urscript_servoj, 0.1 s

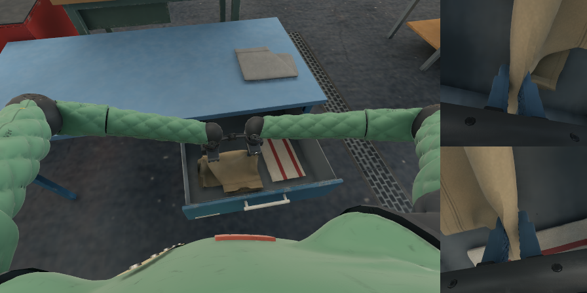R joints 50 52 -91 112 49 -69 -21, 580 -230 675, 7 0 -100, 100 -1 7, 13. L joints 67 20 -112 102 56 -67 3, 580 -57 675, 7 0 -100, -100 1 -7, 12. Torso joints 762. Base. Head -10 58. Camera 131 -15 1506, 52 -9 -85, -17 -98 0
servoj([0.8675, 0.9011, -1.5855, 1.9513, 0.8513, -1.2023, -0.3665]) # right
rq_move(225) # right
servoj([1.1728, 0.3570, -1.9572, 1.7839, 0.9724, -1.1780, 0.0563]) # left
rq_move(228) # left
set_torso([0.762])
set_base([0.000, 0.000, 0.0000])
set_head([-0.1735, 1.0112])

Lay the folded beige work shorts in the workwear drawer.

servoj([0.8607, 0.8835, -1.5837, 1.9095, 0.8414, -1.1774, -0.3806]) # right
rq_move(248) # right
servoj([1.1597, 0.3508, -1.9603, 1.7472, 0.9429, -1.1559, 0.0474]) # left
rq_move(240) # left
set_base([0.000, 0.000, -0.0002])
